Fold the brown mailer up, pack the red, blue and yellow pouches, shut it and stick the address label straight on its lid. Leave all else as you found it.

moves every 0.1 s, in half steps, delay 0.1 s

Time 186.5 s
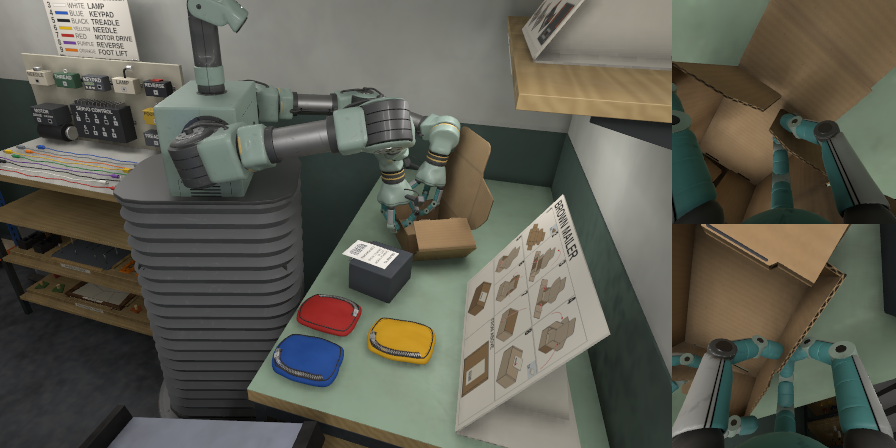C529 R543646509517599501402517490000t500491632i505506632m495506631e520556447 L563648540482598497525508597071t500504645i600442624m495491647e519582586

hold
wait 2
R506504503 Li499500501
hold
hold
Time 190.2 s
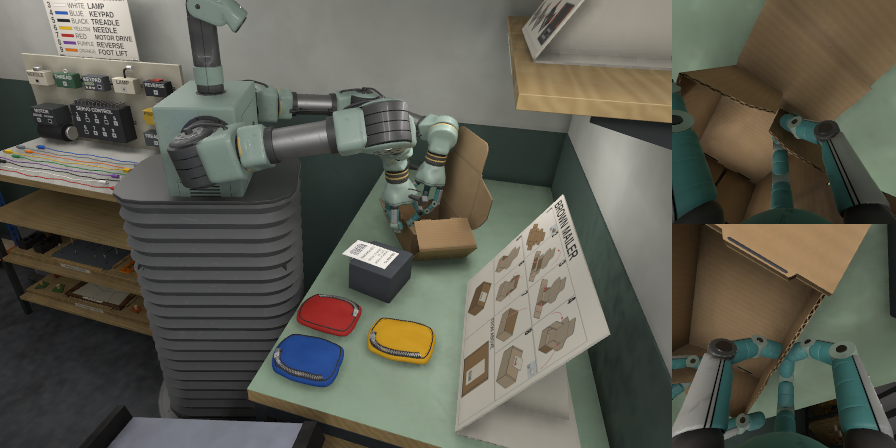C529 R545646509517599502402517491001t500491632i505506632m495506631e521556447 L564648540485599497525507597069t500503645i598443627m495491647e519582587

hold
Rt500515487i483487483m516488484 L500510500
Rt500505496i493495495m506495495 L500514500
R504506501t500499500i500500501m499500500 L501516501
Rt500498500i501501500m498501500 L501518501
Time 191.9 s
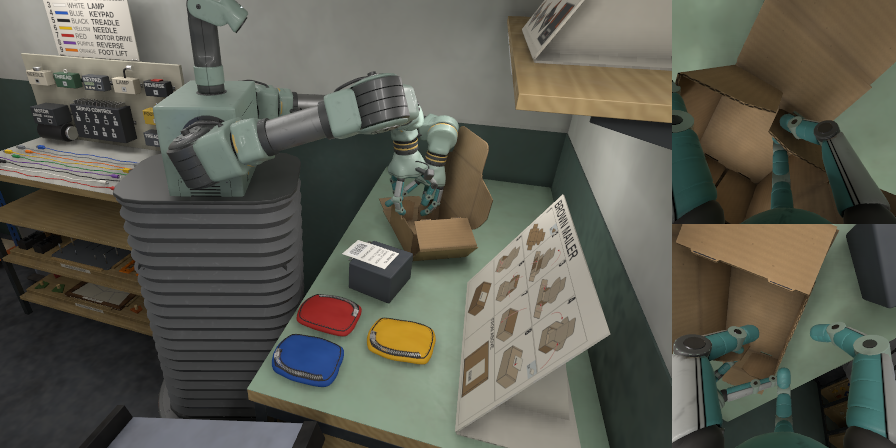C529 R549625506512599503402512514065t500460642i535521643m464520643e517545442 L564648540486599497526507596069t500503645i598443626m495491647e519582587

R538490459513572518500
R538494459514574517500
R538494459514574517500
R537496458514574517500
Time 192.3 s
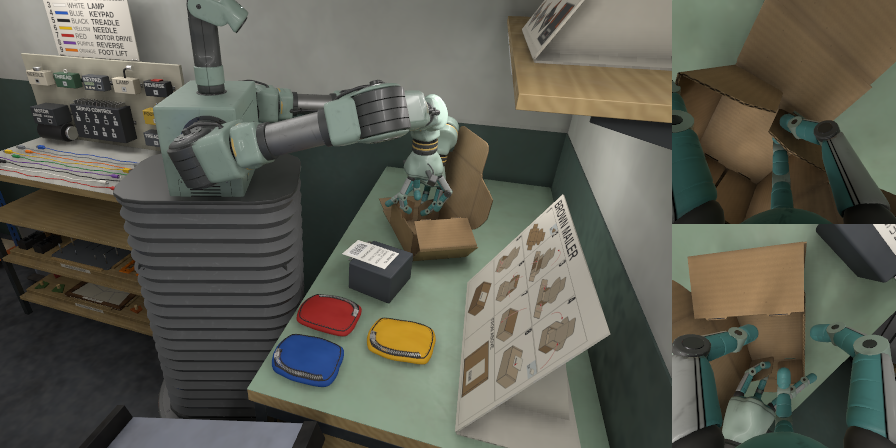C529 R556624499504600508416499555066t500460643i535521643m464520643e517549437 L564648540486599497526507596069t500503645i599443626m495491647e519582587

R537494458514572517500e500516477
R536496459513572518500e500522477
R538496459513572518500e499520479
R537498461515572518500
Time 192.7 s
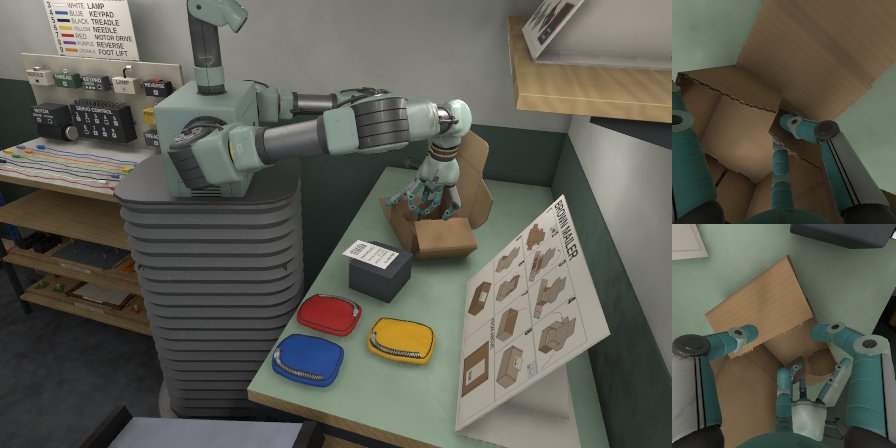C529 R562623493498599515448486584066t500459643i535521643m464520643e517552432 L564648540486599497526507596069t500503645i599443626m495491647e519582587

R536508456515568516500
R531522455517558514500
R521542456517540511500
R513552462516520507500
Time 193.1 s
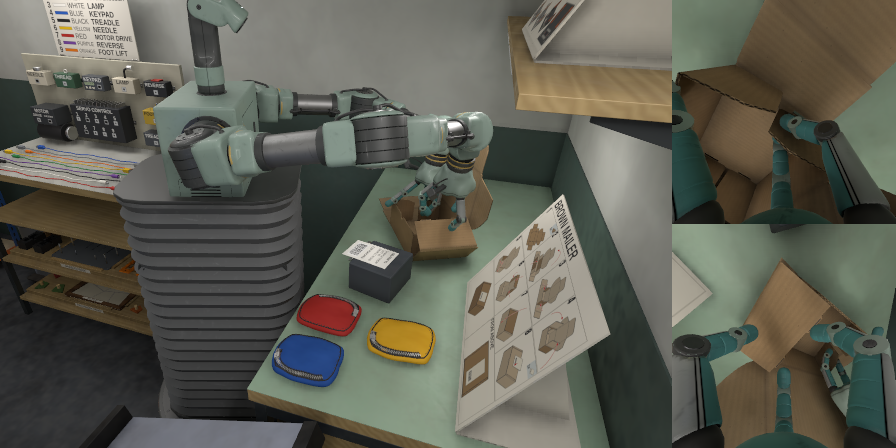C529 R567625486496597525480475595066t500459643i535521643m464520643e516556427 L564648540486599497526507596069t500503645i599443626m495491647e519582587

R506542475
R501522487504502501500
hold
hold
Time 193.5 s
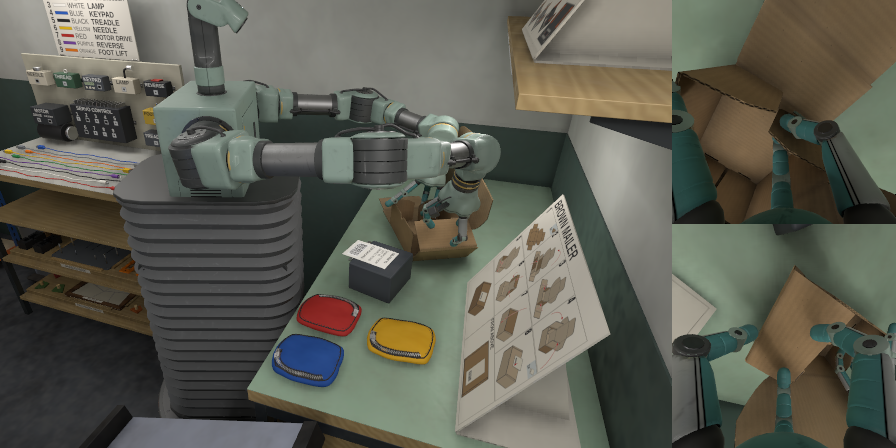C529 R569632482496595530486469594066t500459643i535521643m464520643e516563422 L564648540486599497526507596069t500503645i599444626m495491647e519582587

R499498501
R499500501503500500500
R500506497517500503500
R501514493534500506500
R503522489545500506500
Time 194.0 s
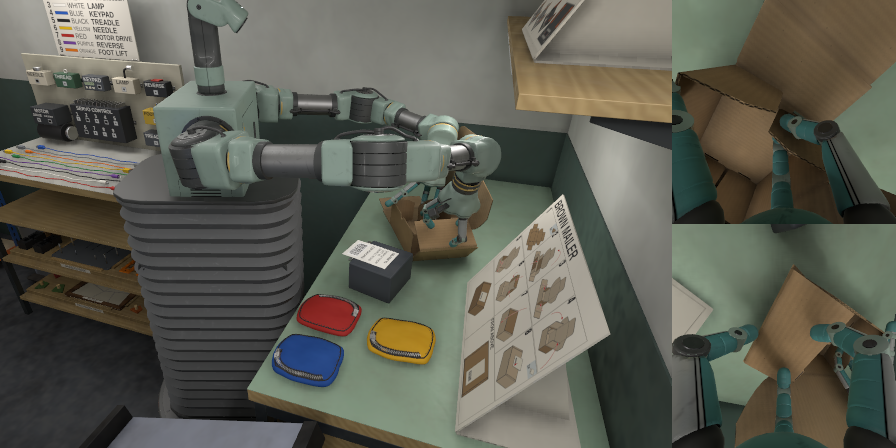C529 R569632482495594535486465593066t500459643i535521643m464520643e516564421 L564648540486599497526507596069t500503645i599443626m495491647e519582587

R501524490549500507500
R500526497548500506500
R499522507545500506500
R496512521533500504500
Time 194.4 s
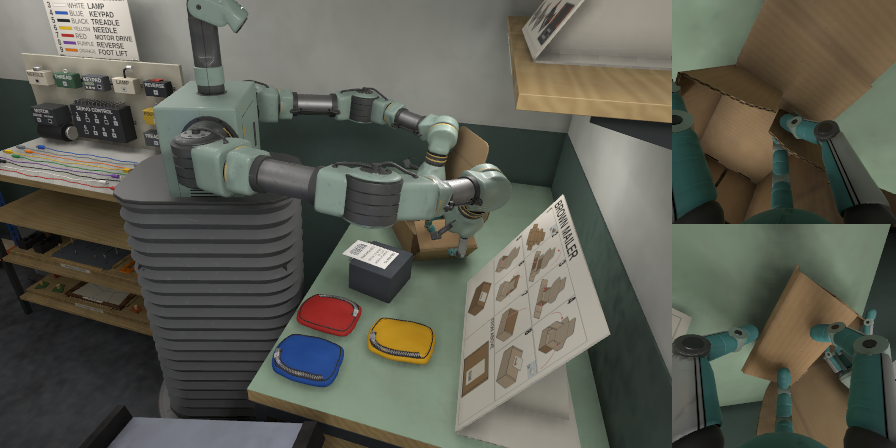C529 R569637482491578562489437577066t500459643i535521643m464520643e513579413 L564648540486599497526507596069t500503645i599444626m495491647e519582587

R494498534
R493486541503500500500
R491484545493500499500
R491486545486500497500
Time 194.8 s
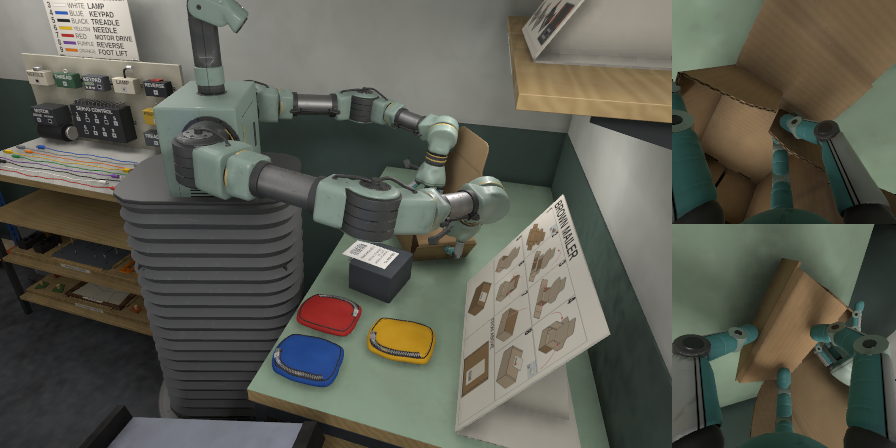C529 R568636488490574567489432573066t500459643i535521643m464520643e513581414 L564648540486599497526507596069t500503645i599444626m495491647e519582587

R493494547480500497500
R493498544477500497500
R493502541480500497500
R496500527486500497500
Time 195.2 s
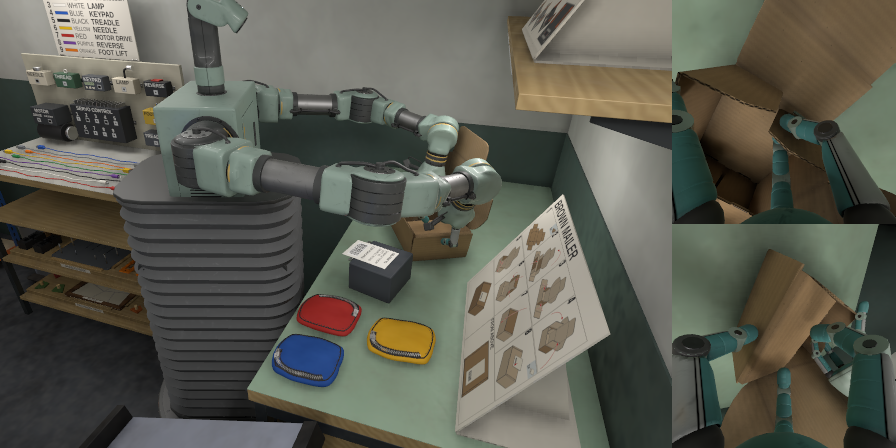C529 R567635495491581558488442580066t500459643i535521643m464520643e516576420 L564648540486599497526507596069t500503645i599444626m495491647e519582587

hold
hold
Rt500502500
hold
Rt500503499i496497495m504498495
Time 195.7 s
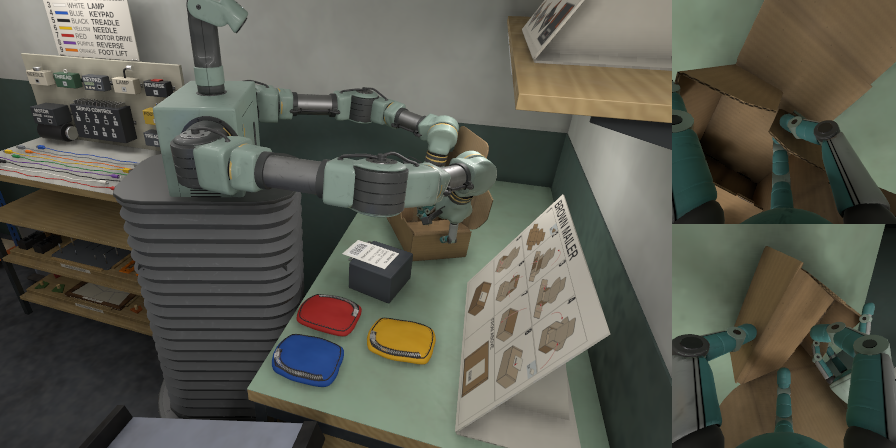C529 R567635496492583555488445582067t500458643i535521643m464520643e517574421 L564648540486599497526507596069t500503645i599444626m495491647e519582587

R497502503503500500500i490494490m511494490
R499504501504500501500i490494491m510494491
R499506501t500503499i501501501m499501501
R500506500504498501500t500508498i500500503m500500503
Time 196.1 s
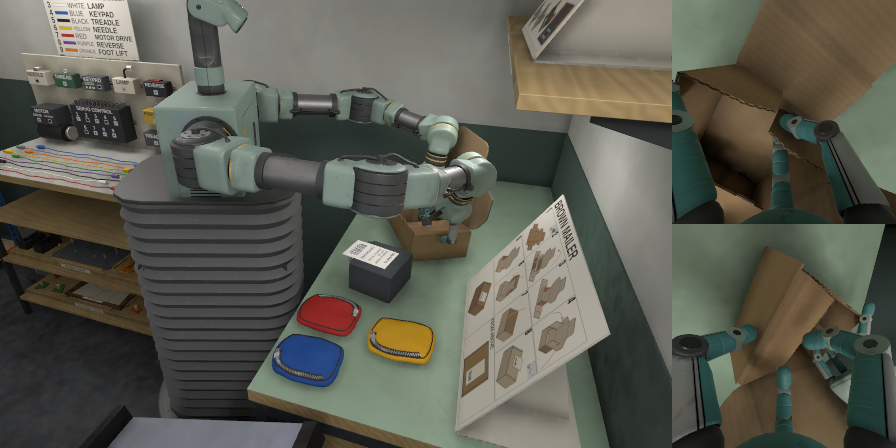C529 R567636496492583556488444582051t500459642i526515634m474515634e516575421 L564648540486599497526507596069t500503645i599444626m495491647e519582587

R500508500506498500500
R500508500t500506499
R499506501506500500500
R499506501
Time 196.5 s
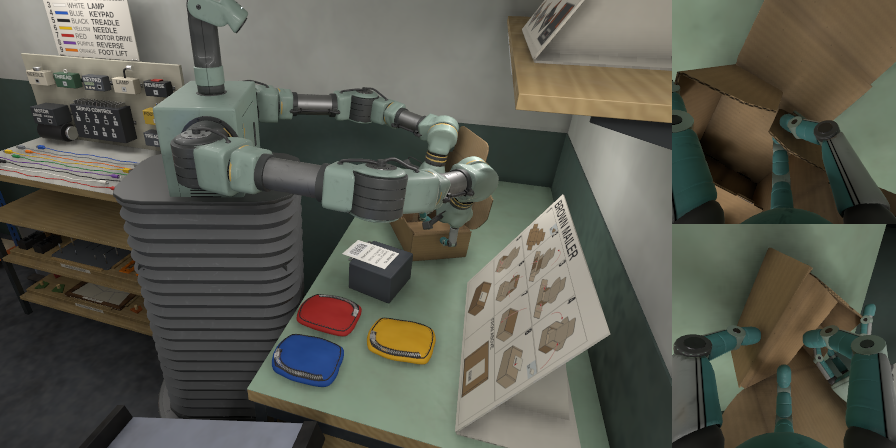C529 R567637495492582557488442581050t500464640i527516637m473515637e516577420 L564648540486599497526507596069t500503645i599444626m495491647e519582587

R497506503500500500500
R499508504493500499500
R499510507479500498500
R497512508466498494500
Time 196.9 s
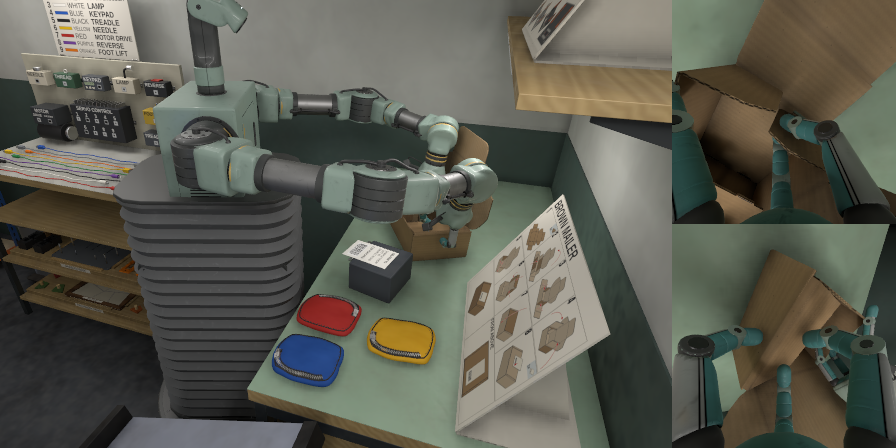C529 R567638495492583556488444582048t500466640i527516637m473515637e516577420 L564648540486599497526507596069t500503645i599444626m495491647e519582587

R497512508458498494500t500503497i497498497m503499497
R497516508453500493500
R497522506455500494500t500502497i498498497m502499497
R499526504456500493500t500504497i494496495m506496495
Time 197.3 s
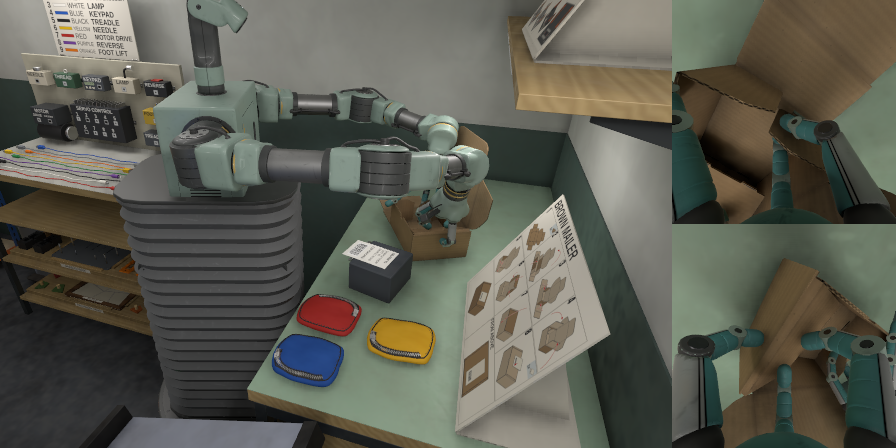C529 R567641496495594534486466593043t500468637i524515635m476515635e519570428 L564648540486599497526507596069t500503645i599443626m495491646e519582587

R499530501463500494500t500507493i494496495m506496495
R500530500469500494500
R500532500476500496500t500506496i496497498m504497498
R500534500480500497500t500507498i494496498m506496498
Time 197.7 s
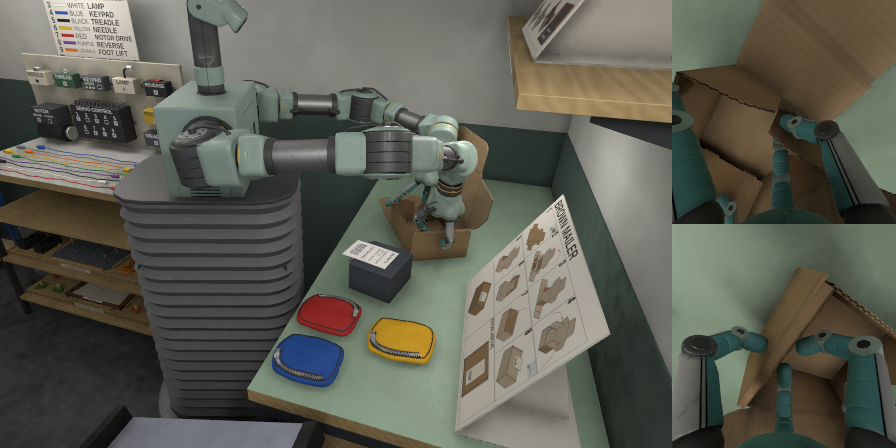C529 R567646495498599513485487598031t500473631i519511630m481511630e521566438 L564648540486599497526507596069t500503645i599443626m495491646e519582587

R499536501484500499500t500507499i494496498m506496498
R499534501487500499500i495496498
R499524504t500506499i496497499m504497499
Rt500504500i499499501m501499501
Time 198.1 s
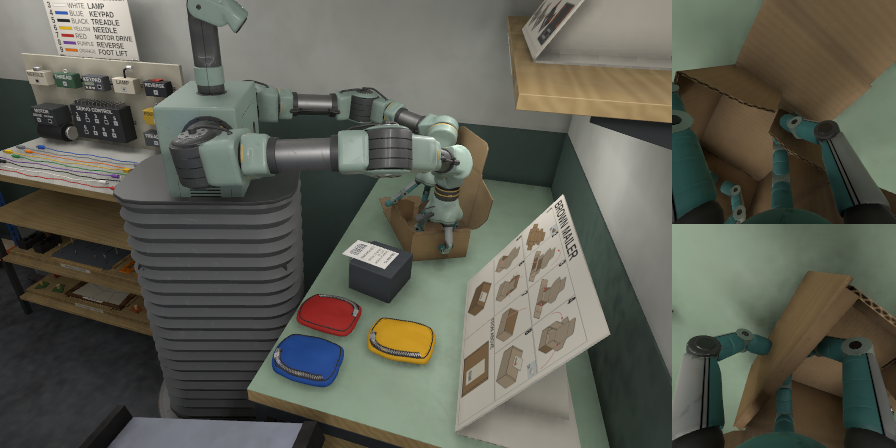C529 R567652495500600504485496599019t500477630i513508628m487508628e522567444 L564648540486599497526507596069t500503645i599443626m495491646e519582587

Rt500502500i502501502m498501502
Rt500501501i504502503m496502503
Rt500500501
Rt500500502i504501502m497501502
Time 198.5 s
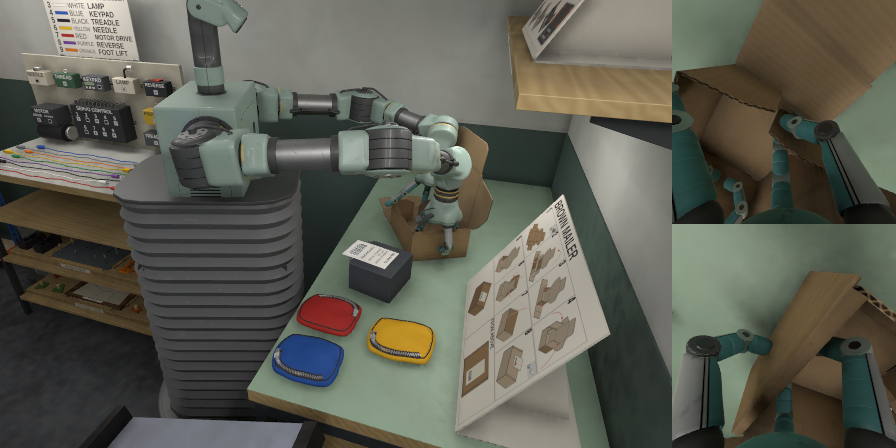C529 R567652495500600503485497599022t500477631i515509630m486509630e522568445 L564648540486599497526507596069t500503645i599443626m495491646e519582587

R496502504i503501501m497501501
hold
Rt500501500i502501501m498501501
hold
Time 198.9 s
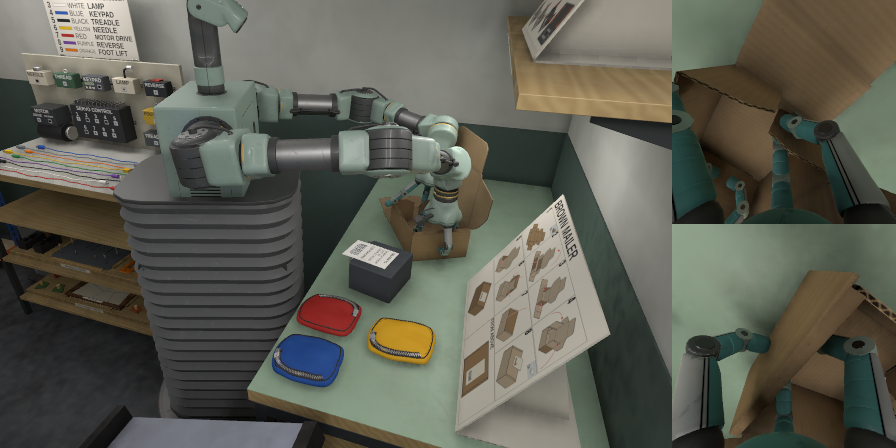C529 R567653495500600503485497599026t500476632i517510631m483510631e522568446 L564648540486599497526507596069t500503645i599443626m495491646e519582587

Rt500501500 Li498500502
Li500499499
hold
Rm499500500 Li499499500
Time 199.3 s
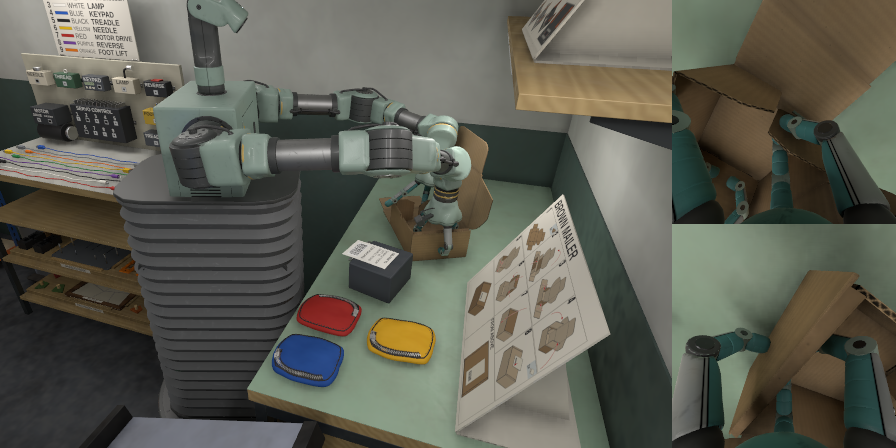C529 R567653495500600503485497599028t500475632i518511632m483510632e522568445 L564648540487599497526506596070t500503645i600442624m495490646e519582587

Li499498500
hold
hold
Li498502503
Li498503503
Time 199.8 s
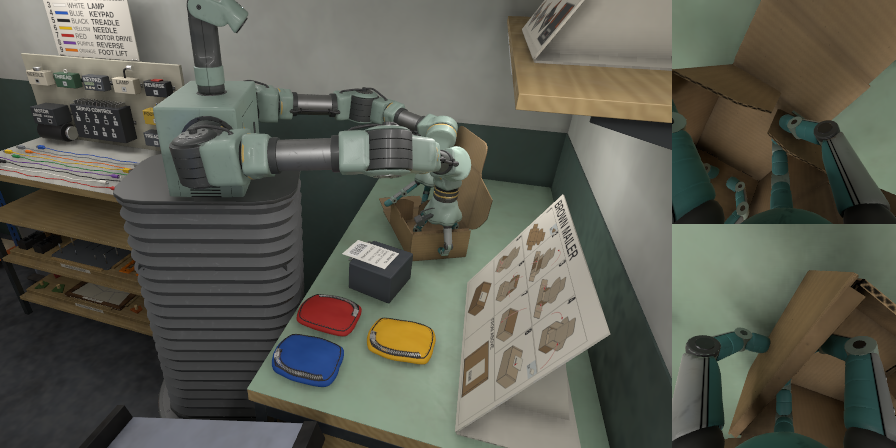C529 R567653495500600503485497599028t500475633i518511632m482511632e522568445 L564648540487599498526506596071t500503644i601440622m496490646e519582587

Li498504504
Li498503503
Li498501502
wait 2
L499512501501500499500
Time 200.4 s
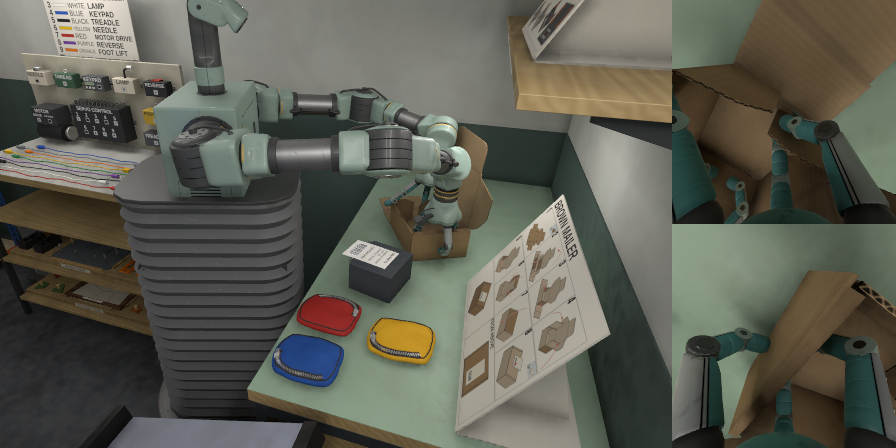C529 R567653495500600503485497599028t500475633i518511632m482511632e522568445 L564648540487599497526506597071t500503644i602442622m495490646e519582587

L499510501501500501500
L499506501500500503500
L499506501501500504500
L499504501
Li500498499
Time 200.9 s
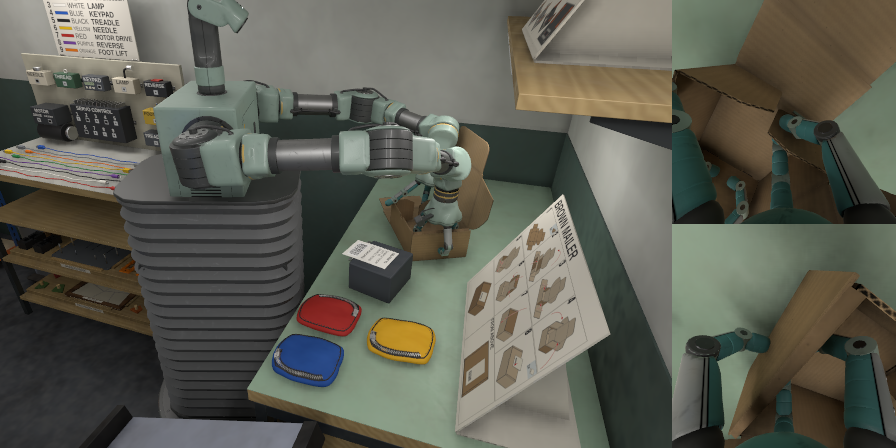C529 R567653495500600503485497599029t500475632i518511632m482511632e522568445 L564648540485599497525507597070t500503644i600443625m495490646e519582586

Li500497499
Li499497499
Li498498501
Li496501504
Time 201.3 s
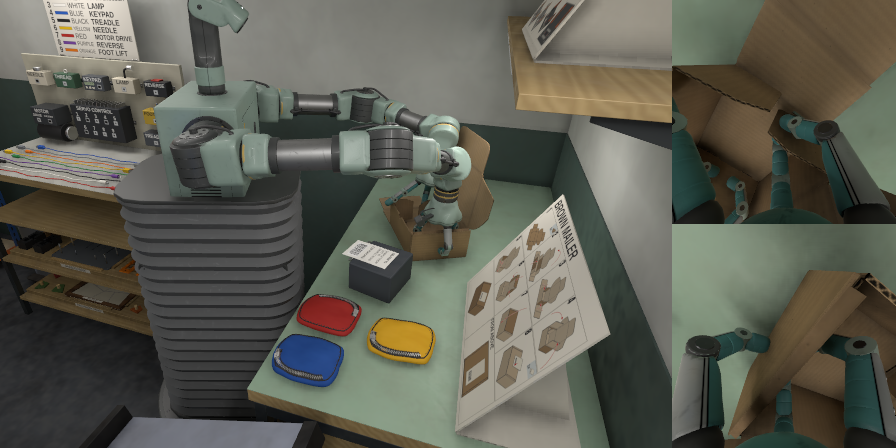C529 R567653495500600503485497599029t500475633i518511632m482511632e522568445 L564648540485599497525506597071t500503645i601441623m495490646e519582586

Rt500503499i499499499m502499499 L499506501i495504505
R497502500t500509496i490494494m510494494 L501508501
R499502499t500516491i482489486m518489486
R497502497t500520487i478487481m522487481 L501510501i501502500
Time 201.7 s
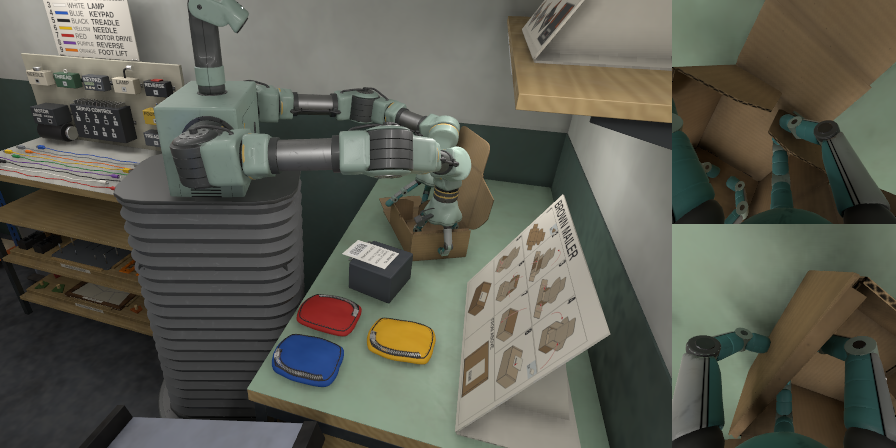C529 R567653495500600503485497599024t500476632i516510631m484509631e522568445 L564648540484599497525507597068t500503645i597443627m495490646e519582586

R499500499t500517489i486491489m514492489 Li504500498
R497500500t500518490i486492491m513492492 Li504498496
R499500499i485491490m514491491 Li502497497
R499504499t500519488i484490488m516490488 Li498498501
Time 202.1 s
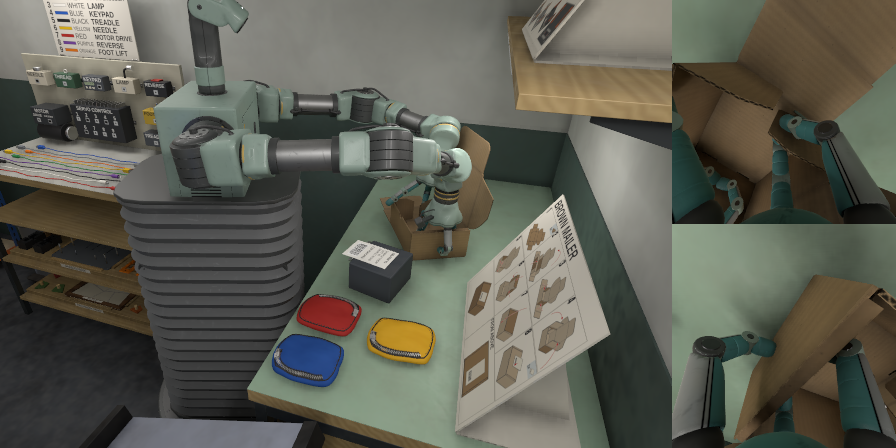C529 R567653494500600503485497599007t500482631i507504625m493504625e522568445 L565648540485599497525507597070t500503645i601444624m495490646e519582586

Rt500519487i484490486m516490486 Li496498503
R499510496
hold
R499512496m517489485 Li498502502
R500514497 Li499503502
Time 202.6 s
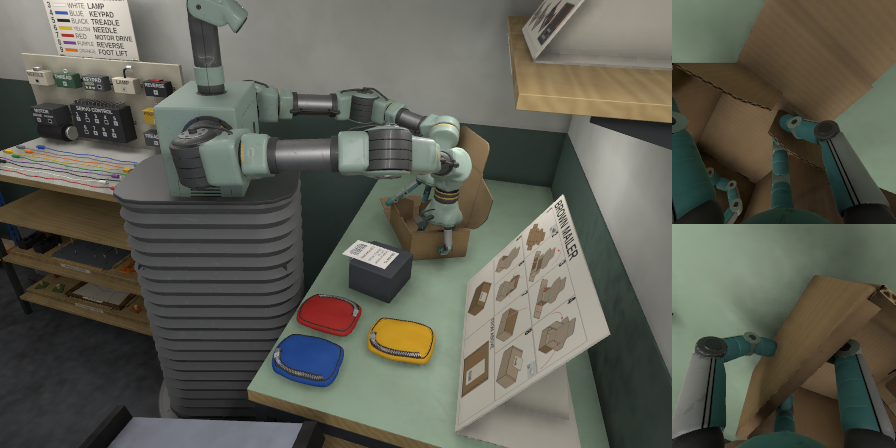C529 R567653494500600503485497599006t500483632i507505627m494505627e522568444 L565648540485599497525507597071t500503645i600441623m495490646e519582586

R499516496 Li500504501
R499518496m517488483 Li501503500
hold
R499520496 Li500501500
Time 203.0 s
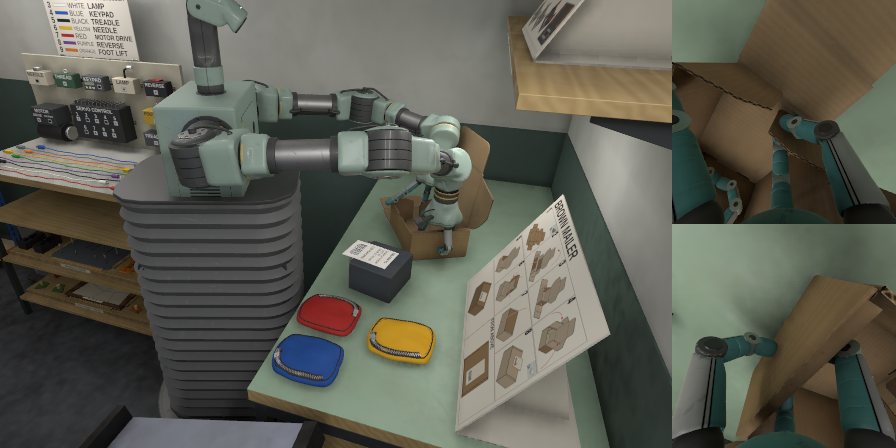C529 R567653494500600503485497599006t500484631i507505627m494505627e522568445 L565648540484599497525507597071t500503645i601443623m495491646e519582585

Rm516489486
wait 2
Rt500514491i487491489m513491490
R499518499t500505498i495496497m505496497
Rt500499500i501500500m500499500
Rt500497501i502501500m498501500
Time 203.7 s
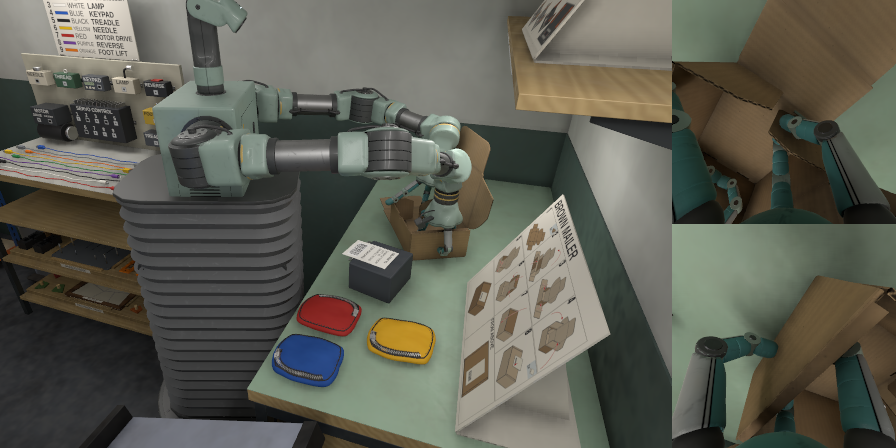C529 R567654494500600503485497599006t500484630i507506628m494506628e522569445 L565648540484599497525507597071t500503645i601443623m495490646e519582585

Rt500496501i503501500m497501500
Rt500495500i503502500m496502500
Rt500493501i511505503m488506503
Ri515506504m485506504
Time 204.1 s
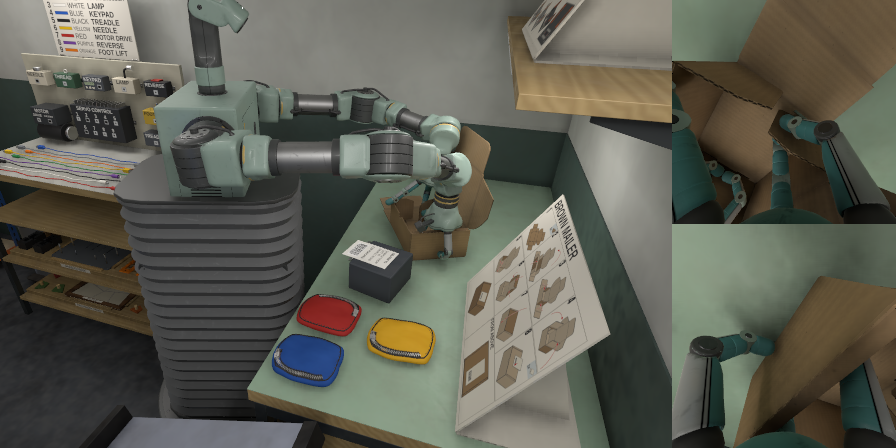C529 R567656494500600503485497599014t500479631i510508628m491508628e522570445 L565648540484599497525507597071t500503645i602443623m495490646e519582586

Ri511504504m490504504
Rt500499501i508502503
Ri504501502
Ri503501501
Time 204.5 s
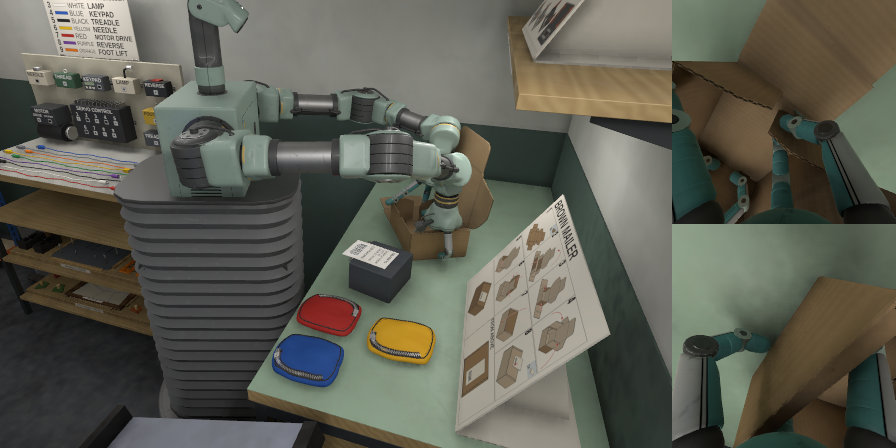C529 R567656494500600503485497599035t500475632i523513633m479513632e522570444 L565648540484599497525507597071t500503645i602443623m495490646e519582586

hold
Ri500499500
R497500500i498499500m499500501
hold
Ri498499499
R499498501i498499499
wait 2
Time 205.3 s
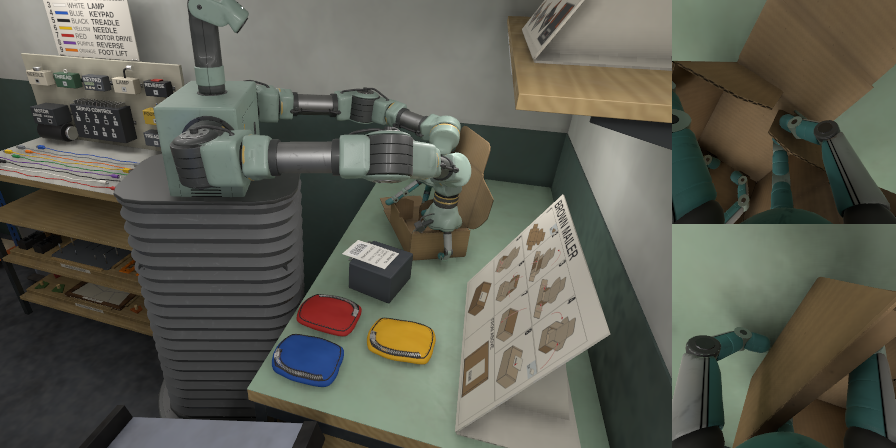C529 R567656494500600503485497599035t500475632i522513633m478513633e522570444 L565648540484599497525507597071t500503645i602443623m495490646e519582586

R499496501i499499500
R497496503
R499496504i499498500
hold
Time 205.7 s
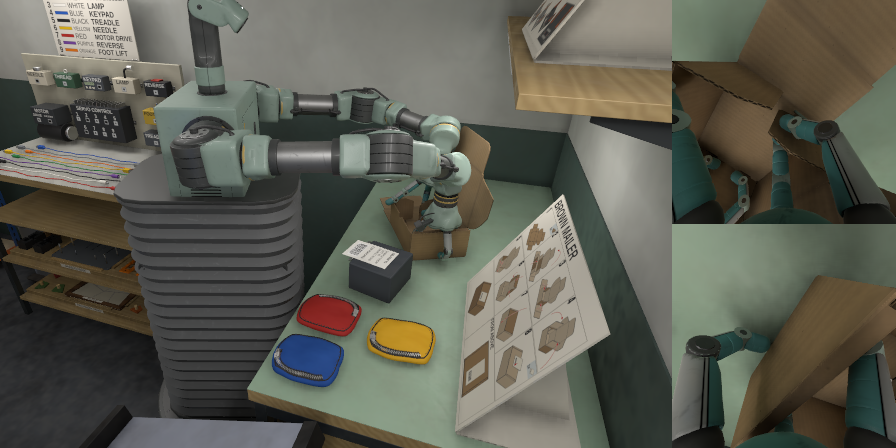C529 R567655494500600503485497599035t500475632i522513633m478513633e522570445 L565648540484599497525507597071t500503645i602443623m495490646e519582586

hold
Ri499499499
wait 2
R499490499513500501500
R497480500524502504500
R499472499534502506500
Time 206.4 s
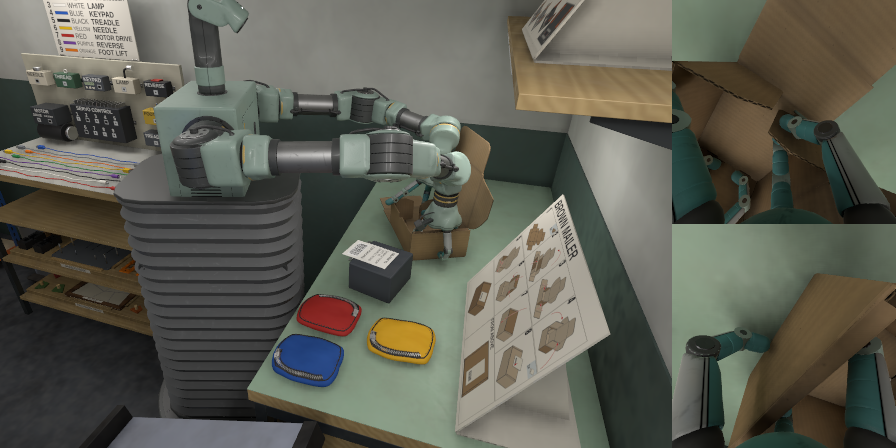C529 R567655495499600507485493599034t500475632i521512632m478513633e522570442 L565648540484599497525507597071t500503645i602443623m495490646e519582586

R499472499537502506500
R500474497538500504500
R499476496540500506500i501500500
R499476496540500506500
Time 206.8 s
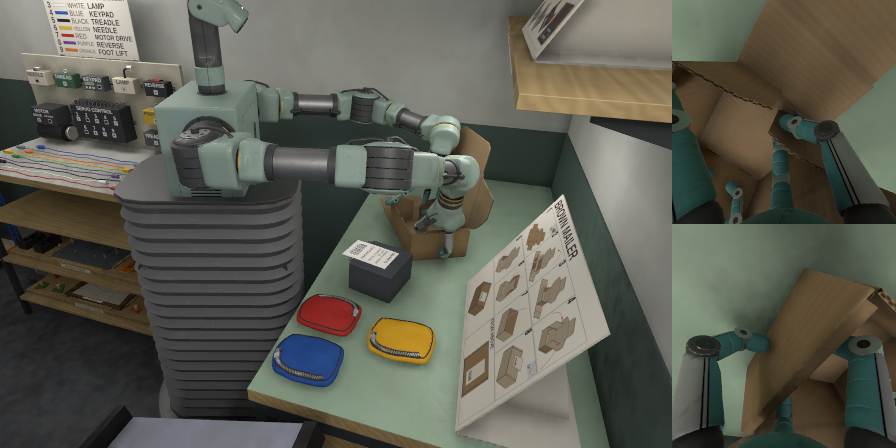C529 R567650495496596528486472595034t500475632i521512632m478513633e520573431 L565648540484599497525507597071t500503645i602443623m495490646e519582586

R499478496540500506500
R499478496540500506500
R500480494538500504500
R499486496527500504500t500501500
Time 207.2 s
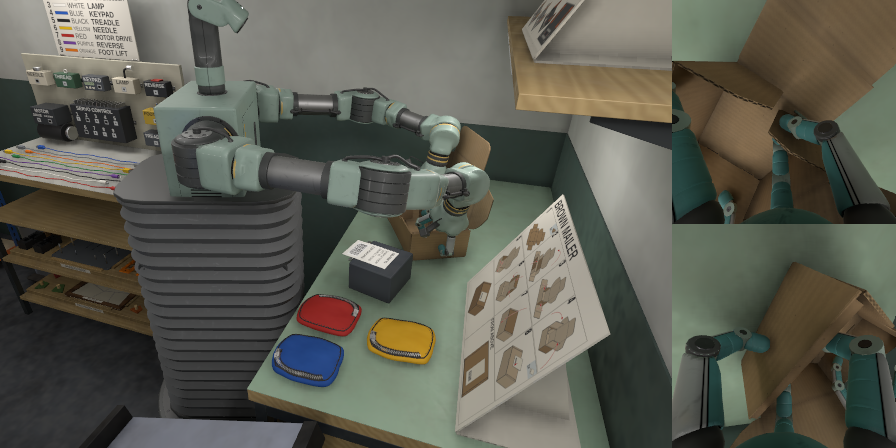C529 R567647495493587549488450586035t500474633i522513633m478513633e517580423 L565648540484599497525507597071t500503645i602443623m495490646e519582586

hold
hold
Rm501499499
Rt500502499i499499499
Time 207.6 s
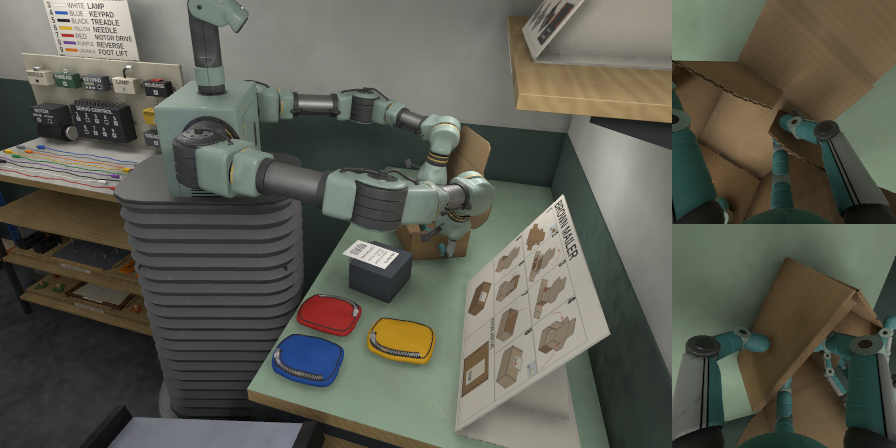C529 R567645495491582557488443581036t500474633i522513633m478513633e516582421 L565648540484599497525507597071t500503645i602444623m495490646e519582586

Rt500501499i496497499m504497499
Ri496497500
R499500499i496497500m504497500
Ri495497500m505497500
R499502496
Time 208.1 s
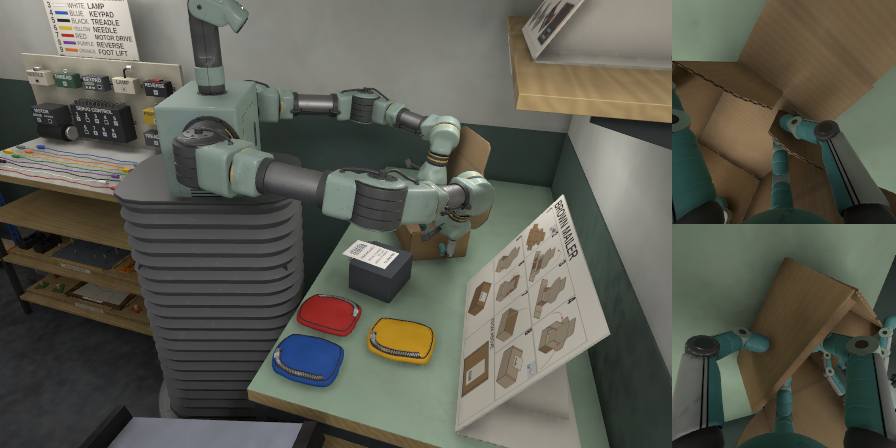C529 R567645495491582557488443581032t500474633i520512633m480512633e516582421 L565648540484599497525507597071t500503645i602444623m495490646e519582586

R499502496i495496499m505497499
R500502494i495496499m505496499
R500504494i495496499m505496499
Ri494496499m505496499
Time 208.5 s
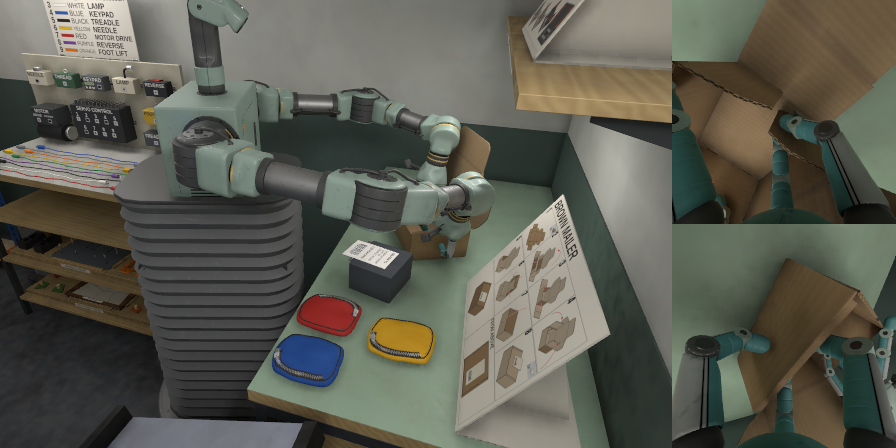C529 R567646495491582557488443581026t500475632i516510634m484510634e516582421 L565648540484599497525507597071t500503645i602443623m495490646e519582586

R497504494i494496499m505496499
R499502493i494496499m505496499
Ri494495498m506496498
R500502494i494495498m506495498
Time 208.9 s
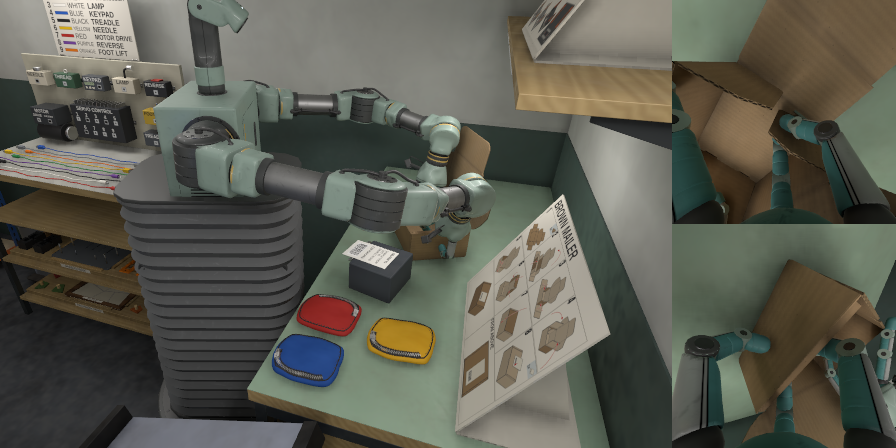C529 R567646494491582557488443581020t500475632i512508635m488508634e516582421 L565648540484599497525507597071t500503645i602443623m495490646e519582585

Ri494495498m506495498
Ri493494498m506495498
Rm506495498
Rt500507499i493494494m507494494
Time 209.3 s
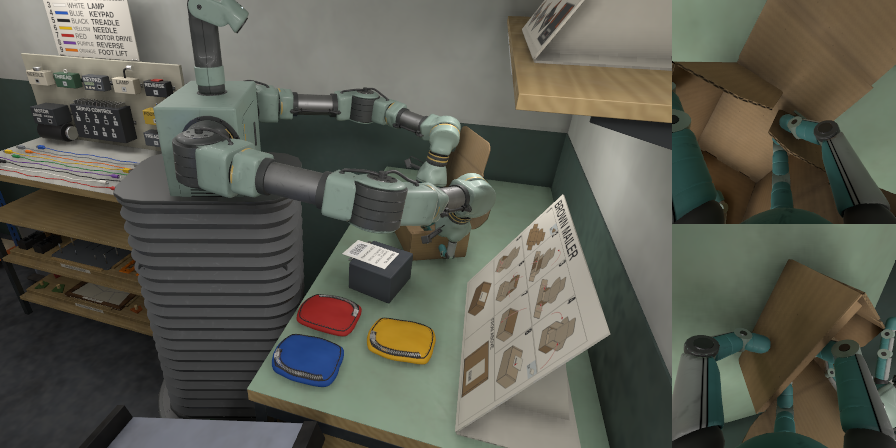C529 R567646495491582557488443581016t500475632i508507636m491507635e516582421 L565648540484599497525507597071t500503645i601443623m495490646e519582585

Rt500515494i483488483m517488484
Rt500521488i476484472m524484473
Rt500517490i480486478m520486479
R499498496501500499500t500513493i484488484m516488485
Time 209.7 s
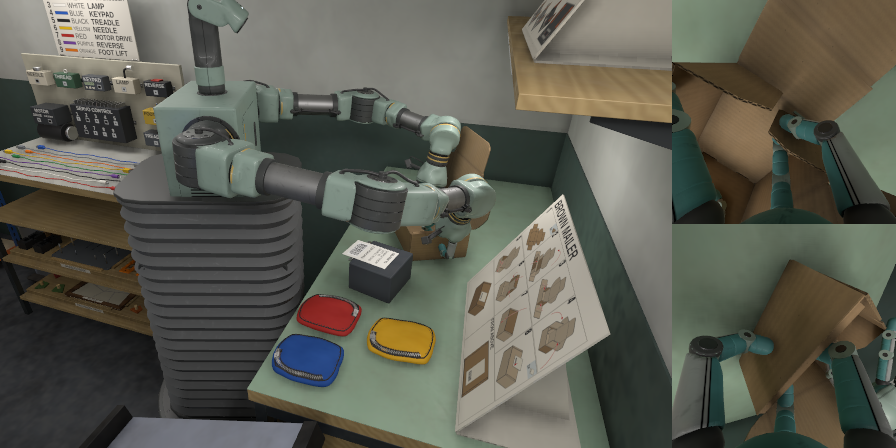C529 R567647494491582556489443582008t500479631i505506633m495506633e516582421 L565648540484599497525507597071t500503645i601443623m495490646e519582585

Rt500510495i487490487m512490488 Lt500507502i499498500m494498500
Rt500508497i490491491m509492492 Lt500513500i498497500m491495499
Rt500505498i494493494m506494494 Lt500512498
R497498500t500504499i496494495m504495496 Lt500512498i497499502m492494499
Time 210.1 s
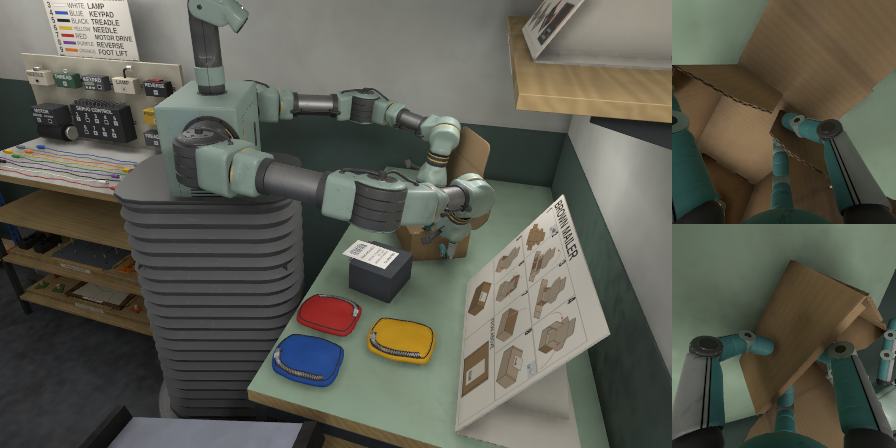C529 R568647494492583556489444582009t500479632i505506634m494506633e516582420 L565649540484599497525507597081t500512645i601440622m489488646e519582585

Lt500519501i498500502m489493500
Lt500524503i499502502m487492501
Lt500519503i499503502m486492501
Li500505503m488493501
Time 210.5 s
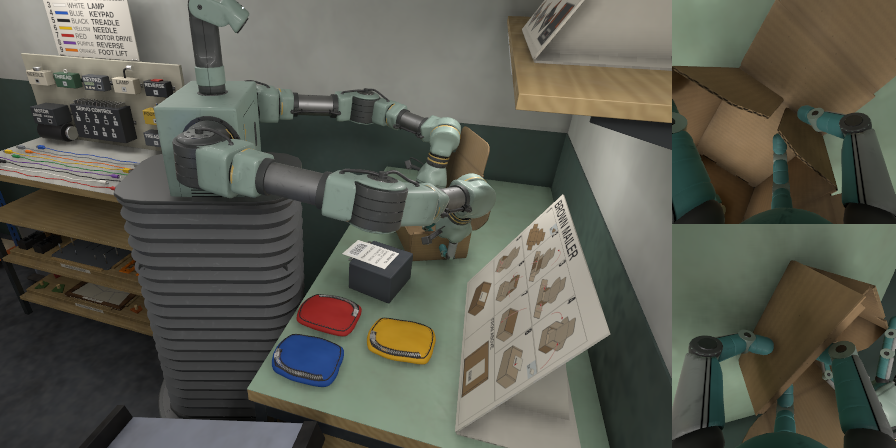C529 R568647494492583556489444582010t500479632i506506634m494506633e516582420 L564649540483599497525507596102t500531645i601440622m479481646e519582585

Lt500503501
Li500504502
Li498503503
Li497502504
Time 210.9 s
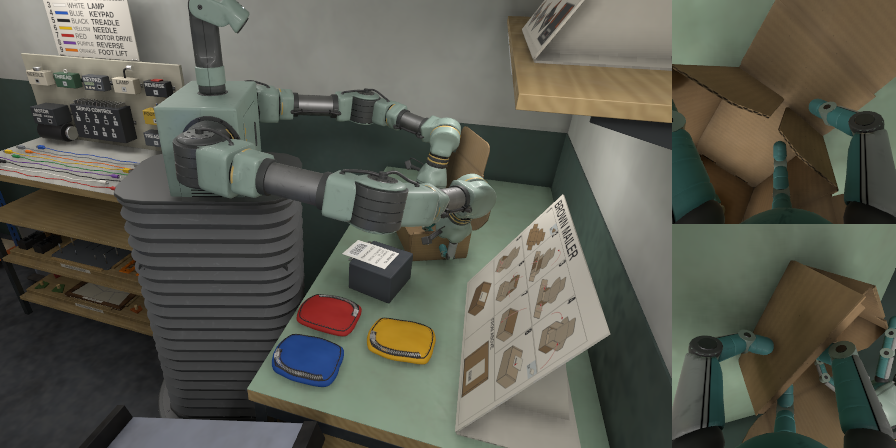C529 R568647494492582556489443582010t500479632i506506634m494506633e516582420 L564649540483599497525507597117t500540647i603443621m467475646e519583585

Li497499503
Lt500499500i496498502
L500496503i495498503
L499470501i496498503
L499440501i497499502
L496416499499498496500i499500501
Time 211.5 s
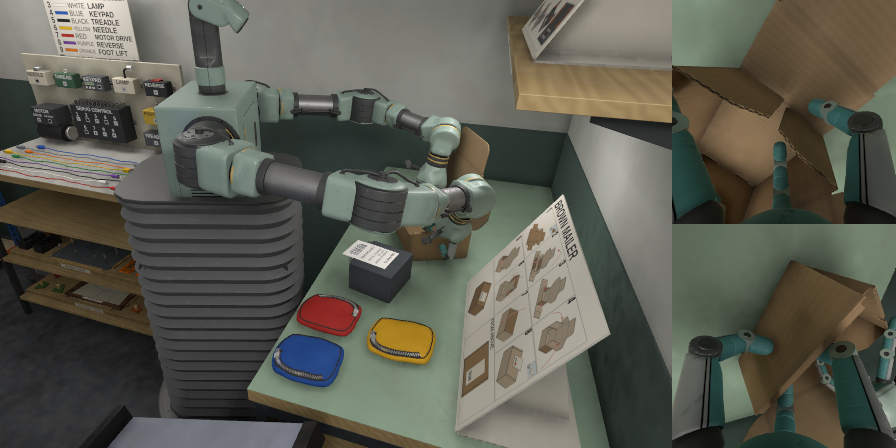C529 R568647494492582556489443582010t500479632i506506634m494506633e516582420 L564648540483599498525507597115t500540647i600440623m467475646e519582585

L493408490496494496500i501502500
Rt500504499 L490414465486482494500t500500499m499502500
L489426435477468491500t500501499i502502498m498503500
L489446409470456487500m498504500
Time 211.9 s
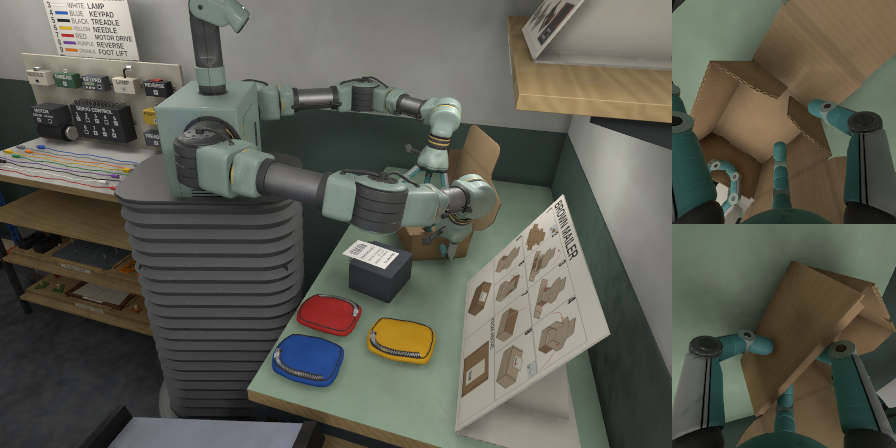C529 R567647494492582556488443581009t500479632i506505633m494505633e516582420 L564634538486599494522509597113t500539647i597442627m467475646e519574588

L488460397465450484500i503499497m498503500
L492478392466454486500t500501500i504498495
L499492394470462487500i503498496
L506510401482474493500
